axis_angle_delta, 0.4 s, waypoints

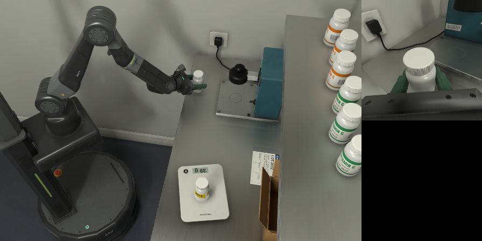R 644 -223 61, 90 -11 -42, -12 -99 0, 49. Camera -26 -1118 1278, 32 51 -80, 83 -56 -3

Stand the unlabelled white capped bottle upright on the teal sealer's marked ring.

position: 4.0 -10.9 0.9; rotation: 0.00 0.01 -1.00 6.2; gripper: 4.5
